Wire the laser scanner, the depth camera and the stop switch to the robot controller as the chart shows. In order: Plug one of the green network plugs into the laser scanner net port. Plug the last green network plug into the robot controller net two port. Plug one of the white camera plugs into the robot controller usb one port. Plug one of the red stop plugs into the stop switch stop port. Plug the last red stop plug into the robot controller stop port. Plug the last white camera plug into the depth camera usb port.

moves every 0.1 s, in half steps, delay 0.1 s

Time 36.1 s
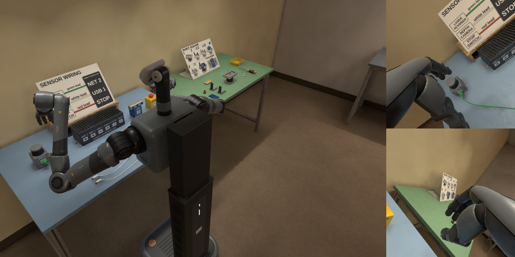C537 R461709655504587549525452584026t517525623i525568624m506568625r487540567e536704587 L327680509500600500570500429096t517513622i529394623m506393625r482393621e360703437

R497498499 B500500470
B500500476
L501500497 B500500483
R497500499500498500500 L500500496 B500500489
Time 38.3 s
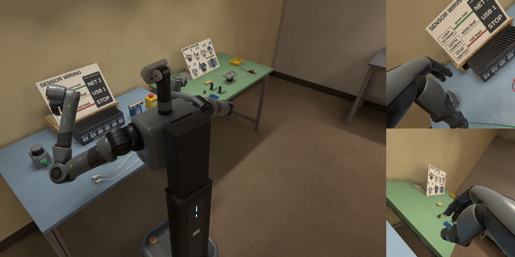C537 R478705656508587548532452582026t517525623i525568624m506568625r487540567e547703580 L335681526499600502566503425086t517505624i528403625m506402625r487460567e356701447

R500438500 L588532563509482505500t500489500i499511500m500512500e479438483
R500458500 L588538563509482505500t500488500i499511500m500512500e482468528
R498480501 L585540560508484503500t500488500i499511500m500512500e499538584
L586540562508484503500t500489500i499512500m500512500e512568613
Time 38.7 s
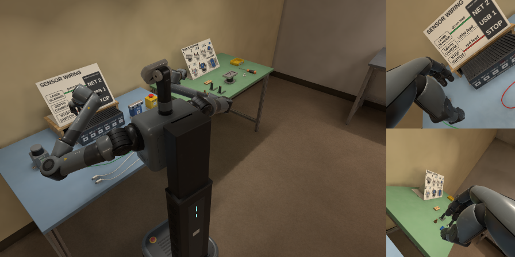C537 R478692655508587548532452582026t517525623i525568624m506568625r487540567e545699584 L353687539494600507575509434057t517491624i527417625m506417625r487460567e352691446

L588542563509484505500t500491500i499511500m500511500e514544603
L587542559507484506500t500491500i499506500m500505500e497490580
L586544558508486503500t500497500i500504500m500504500e484444571
L583548557508486503500t500496500e482420576
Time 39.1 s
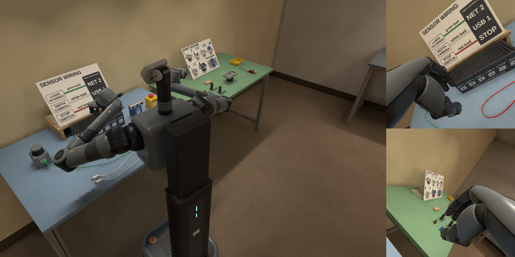C537 R478692656508587548532452582026t517525623i525568624m506568625r487540567e544699584 L372696553489599511582515445032t517478624i526430625m506430625r487460567e353699467

L580552556508484503500t500497499i500503499m500503499e489412586
L579554558506484504500t500498500i500500499m500501500e505412601
L579556556505484502500e522422606
R500500500 L578558555508484503500i500499500e541438609
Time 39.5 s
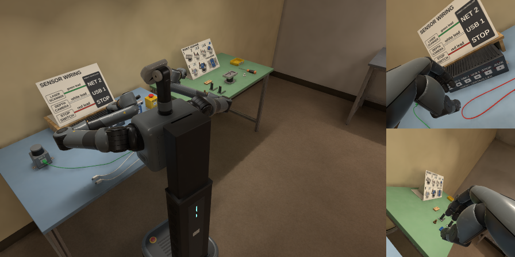C537 R478692655508587548532452582026t517525623i525568624m506568625r487540567e544699584 L389707565484597515587522456025t517474623i525433624m506433624r487460567e351681487

L575560554508486503500i500500501e557458606
L574564552506486504500e571478602
L573570550505486502500e576500589
L571572549507486501500e582508579
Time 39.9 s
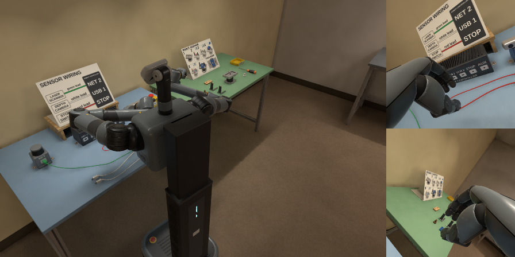C537 R478692655508587548532452582026t517525623i525568624m506568625r487540567e544699584 L405720577478596518591527467026t517475624i525432625m506432625r487460567e363671510

L567578546508486503500e591504573
L560582541506488504500e588514559
L554588537505488502500e589540545
L545588530505490502500e576554527
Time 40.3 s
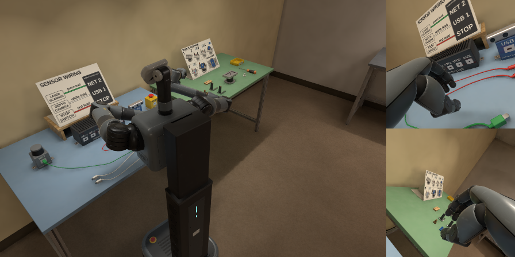C537 R478692655508587548532452582026t517525623i525568624m506568625r487540567e544699585 L419737587473594520593531478026t517475624i525432625m506432625r487460567e382673526

L531576519504492500500e557548514
L518554510503496501500
L508526503
L502508499
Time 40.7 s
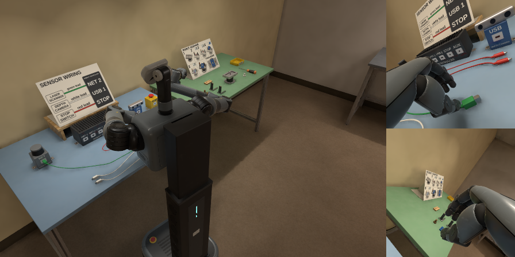C537 R478692655508587548532452582026t517525623i525568624m506568625r487540567e544699584 L427753592470593521593533485026t517475624i525432625m506432625r487460567e396683530

hold
hold
L502506505501500497500
L505514511
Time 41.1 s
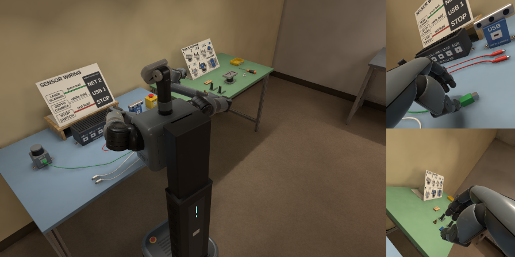C537 R478692655508587548532452582026t517525623i525568624m506568625r487540567e544699584 L427754592470593521593533485026t517475624i525432625m506432625r487460567e396684530

L504518514
L503520512e512522497
L503520507e508526494
L501518502e506524495
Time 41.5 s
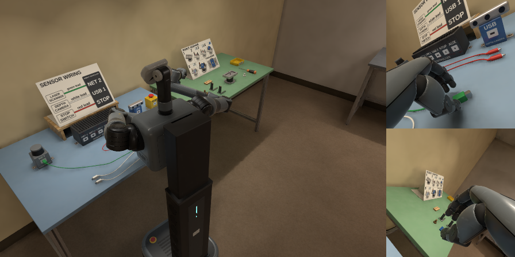C537 R478692655508587548532452582026t517525623i525568624m506568625r487540567e544699584 L428758595471593521594532485026t517475624i525432625m506432625r487460567e399687530

L502512499
L499508498
Lt499496500i499506500m500505500
Le498512495
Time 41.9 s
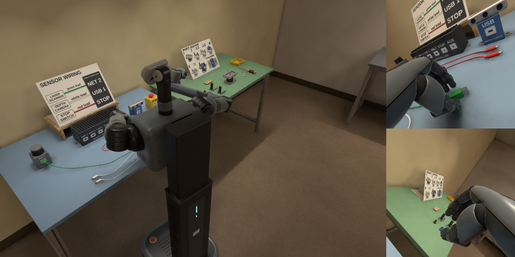C537 R478691655508587548532452582026t517525623i525568624m506568625r487540567e544699584 L428760595472593521594532485024t518472623i525432625m506432625r487460567e400690529

L496508500t499497500i499506500m500505500
Lt500497501i499507500m500505500
Li499507500m500505500
Lt500503500i500501499m500506500
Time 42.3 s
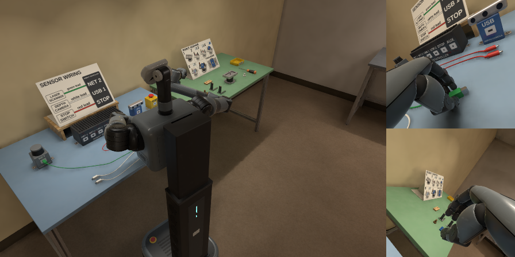C537 R478692655508587548532452582026t517525623i525568624m506568625r487540567e544699584 L428760595472593521594532485013t517467623i525439625m506438625r487460567e399691529

Lt501487495i499510496m500507496r500500499
L498508501t503472488i499517493m500512493r500500497e499514494
L500508500t505461480i498522491m500516490e498516492
Lt505463481r500500497
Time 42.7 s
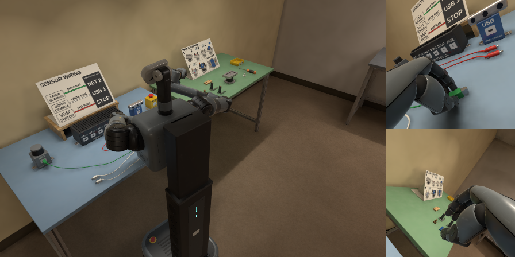C537 R478692655508587548532452582026t517525623i525568624m506568625r487540567e544699584 L428760595472593521594532485008t517466623i525441625m506442624r487460566e399692528

L497506499i498522490m500517491r500500497
Li498524490m500517491r500500497
L497502499t505465482m500518491r500500497
L497496499
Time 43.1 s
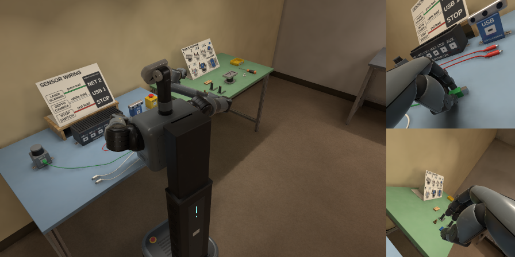C537 R478692655508587548532452582026t517525623i525568624m506568625r487540567e544699584 L428761595472593522594532485006t517463622i525440625m506442624r487459562e399693528

L497484499i498525489r500499497
L498472501t506466483i498523490
L500462500t505472488i498519492m500514493r500499497e489476505
L500452500t505473489i498518493r500499498e488466508
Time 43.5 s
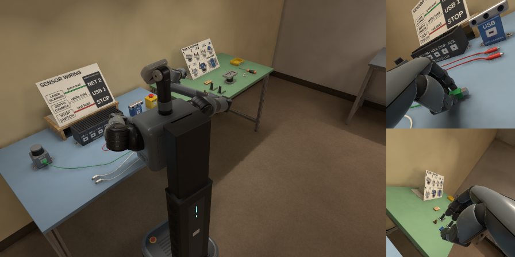C537 R478692655508587548532452582026t517525623i525568624m506568625r487540567e544699585 L428757595472593521594532485006t516464622i525441625m506442624r487459558e398692528

L500450500e487470506
R502500499 L502458499e491478504
L500472500
R500498500
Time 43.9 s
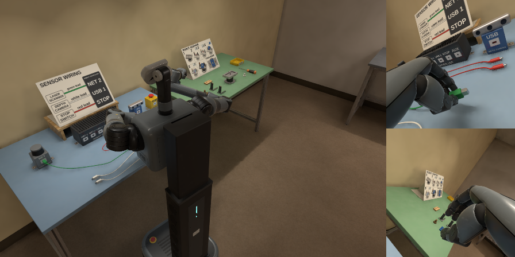C537 R478692655508587548532452582026t517525623i525568624m506568625r487540567e544699584 L428748595472593521594532485007t516465623i524442625m506443624r486458556e395686529

R498500501
L500500500
hold
L495498498500498496500
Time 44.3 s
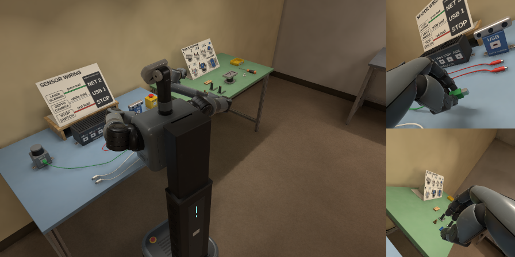C537 R478692655508587548532452582026t517525623i525568624m506568625r487540567e544699585 L428746595471593521594532485007t516465623i524442625m506443624r486458556e395685529

L486496493502494490500
L474494486505490482500
L460494481507486473500
L452494476507484468500
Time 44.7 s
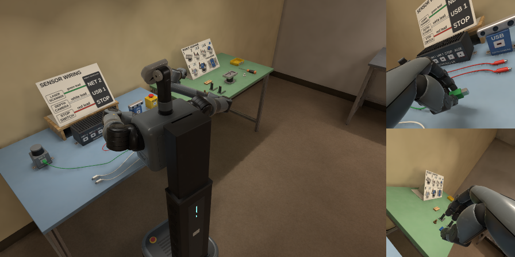C537 R478692656508587548532452582026t517525623i525568624m506568625r487540567e544699584 L425745594478595522596525490007t516465623i524442625m506443624r486458556e390686527

L448496473507482468500
L447498471507482468500t505470486i498519492m500515493r500499500e433508449
L445498472507482468500t505471488i498518493m500514494
L445496472507482468500t505470487i498519493m500514493
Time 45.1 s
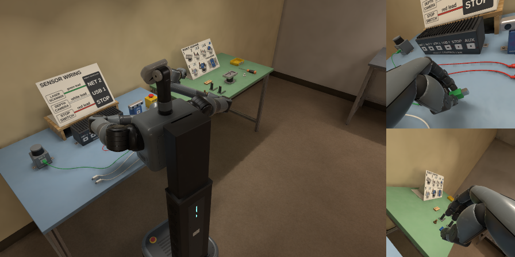C537 R478692655508587548532452582026t517525623i525568624m506568625r487540567e544699584 L415745588498597526600501503007t516465623i524442625m506443624r486457556e375688517

L445500472507482468500t505471488
L445500472507482468500
L445500472506482469500m500514493
L447500471506484469500e456504423
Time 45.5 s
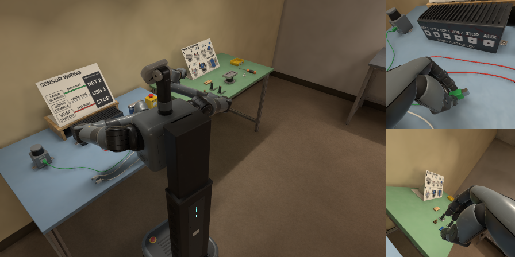C537 R478692655508587548532452582026t517525623i525568624m506568625r487540567e544699584 L404744583517593533596477515006t515466623i524443626m506443624r486457556e362692502

L447502471507484468500e461502419
L445504470507482468500e466504416
L446504469507482468500e473504418
L447504471507482468500e479500420
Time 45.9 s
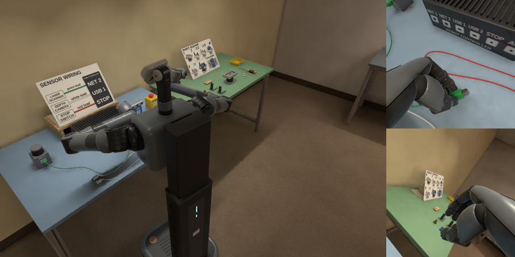C537 R478692655508587548532452582026t517525623i525568624m506568625r487540567e544699584 L393744577534585541585454525006t515466623i524443626m506443624r486457556e354693485

L445504472507482466500
L447504471507484468500
L447504471507484468500
L448506473507484468500
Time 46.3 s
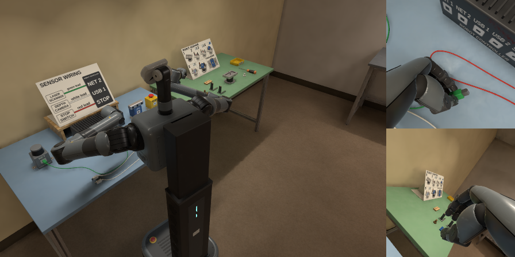C537 R478692655508587548532452582026t517525623i525568624m506568625r487540567e544699584 L382745571548572551567433532006t515466623i524443626m506443624r486457556e351693468

L446506474507482468500
L449506475507482468500
L451508474507482468500
L451508474509482467500
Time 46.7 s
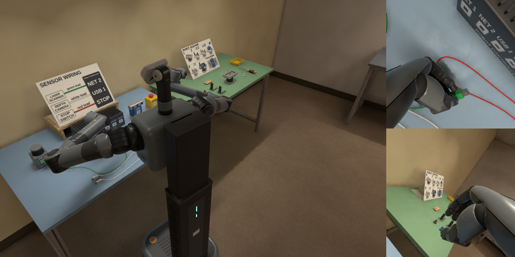C537 R478692655508587548532452582026t517525623i525568624m506568625r487540567e544699584 L371746566556556561544418535006t515466623i524443626m506443624r486457556e350692455

L449510475509482467500
L452510478507484468500
L456512481507484468500
L462512484506484471500
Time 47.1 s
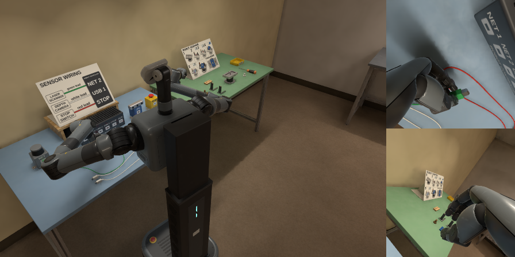C537 R478692655508587548532452582026t517525623i525568624m506568625r487540567e544699584 L361747561559538572518408534006t515466623i524443626m506443624r486457556e352692446

L473512490505488478500
L485508496503494488500
L493502499502498495500
hold
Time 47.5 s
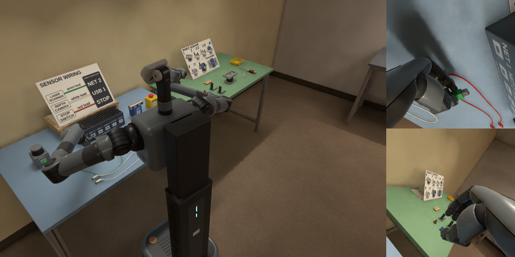C537 R478692655508587548532452582026t517525623i525568624m506568625r487540567e544699584 L355749559557525578499405531006t515466623i524443626m506443624r486457556e353694443

hold
hold
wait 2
L503500501
hold
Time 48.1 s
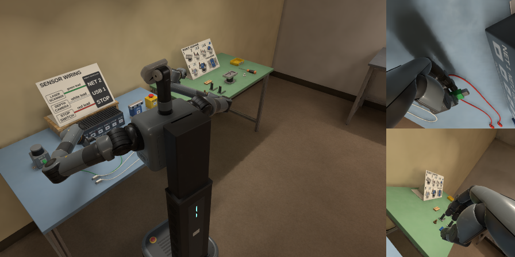C537 R478692655508587548532452582026t517525623i525568624m506568625r487540567e544699584 L354749559557524578498405531006t515466623i524443626m506443624r486457556e353694443

hold
hold
L494504505
L488508512
L481510520
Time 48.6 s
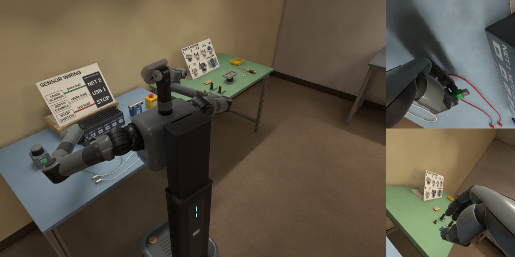C537 R478692655508587548532452582026t517525623i525568624m506568625r487540567e544699584 L354749560557524578498405531006t515466623i524443626m506443624r486457556e353694444

R500500500 L474512525
L471512529
L469512529e495506542
L469510529497498499500
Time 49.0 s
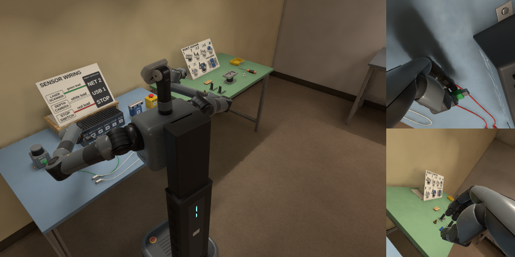C537 R478692655508587548532452582026t517525623i525568624m506568625r487540567e544699584 L349752565558524578498405531006t515466623i524443626m506443624r486457556e353697451

L471506529
L477504522t505468486i498520492m500515493
L482502515t505469487i498519492
L491500509m500514493
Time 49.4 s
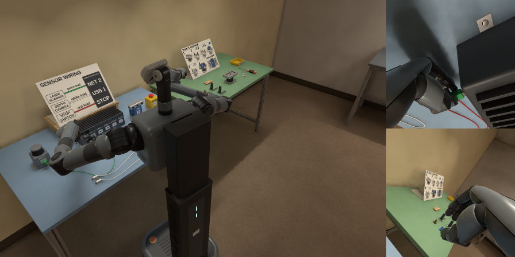C537 R478692655508587548532452582026t517525623i525568624m506568625r487540567e544699584 L343754571558525578497405532006t515466623i524443626m506443625r486457556e353698459

hold
hold
hold
L498498501
L497498503
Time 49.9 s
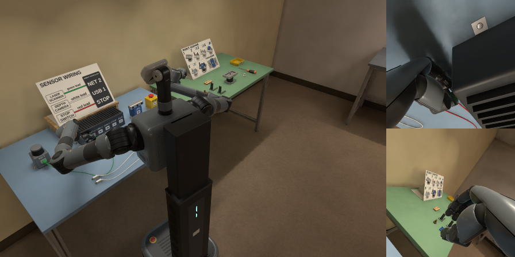C537 R478692655508587548532452582026t517525623i525568624m506568625r487540567e544699584 L342754572557525578498405532006t515466624i524443626m506444625r486457556e353698461

L496498506
L496500506
L494500505
L492500506
